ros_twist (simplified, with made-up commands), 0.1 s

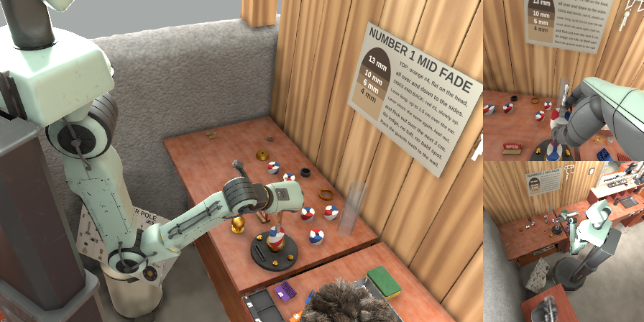R 463 -294 1007, 47 19 -86, 63 -75 18, 26, tips 21 25 148, 20 86 150, 8 55 75, -14 52 67. Base. Camera -323 -575 1836, 68 37 -64, 51 -86 5

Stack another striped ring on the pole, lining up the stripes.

twist: {linear: {x: 0.002, y: 0.000, z: -0.073}, angular: {x: 0.00, y: 0.00, z: 0.00}}
gripper: {position: 0.011}
thumb: {thumb_x: 0.000, thumb_y: 0.000, thumb_z: 0.000}
index: {index_x: 0.000, index_y: 0.000, index_z: 0.000}
middle: {middle_x: 0.000, middle_y: 0.000, middle_z: 0.000}
ring: {ring_x: 0.000, ring_y: 0.000, ring_z: 0.000}
cmd_vel: {linear: {x: 0.000, y: 0.000}, angular: {z: 0.00}}
